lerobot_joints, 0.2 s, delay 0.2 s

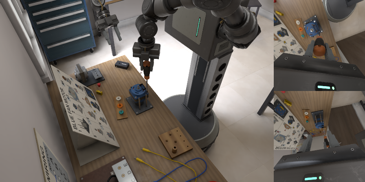R joints 116 58 -110 123 -41 28 -101, 448 -190 278, 0 69 -73, -100 0 0, 51. L joints 136 8 -122 118 -48 29 -115, 428 82 270, 1 0 -100, -73 68 0, 32. Torso joints 700. Base. Camera 819 681 895, -33 -59 -74, -85 53 -5
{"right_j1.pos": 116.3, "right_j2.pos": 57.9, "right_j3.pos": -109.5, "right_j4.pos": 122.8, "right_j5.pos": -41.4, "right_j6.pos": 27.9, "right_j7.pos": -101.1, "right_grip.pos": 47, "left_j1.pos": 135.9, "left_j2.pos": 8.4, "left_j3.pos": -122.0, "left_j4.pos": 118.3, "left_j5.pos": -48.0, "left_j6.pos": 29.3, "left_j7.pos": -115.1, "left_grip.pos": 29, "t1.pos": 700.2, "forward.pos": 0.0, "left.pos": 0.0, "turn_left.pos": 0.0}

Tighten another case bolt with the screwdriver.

{"right_j1.pos": 116.3, "right_j2.pos": 57.9, "right_j3.pos": -109.5, "right_j4.pos": 122.8, "right_j5.pos": -41.4, "right_j6.pos": 27.9, "right_j7.pos": -101.0, "right_grip.pos": 47, "left_j1.pos": 137.5, "left_j2.pos": 7.4, "left_j3.pos": -124.7, "left_j4.pos": 118.4, "left_j5.pos": -44.6, "left_j6.pos": 29.7, "left_j7.pos": -157.5, "left_grip.pos": 0, "t1.pos": 699.7, "forward.pos": 0.0, "left.pos": 0.0, "turn_left.pos": 0.0}
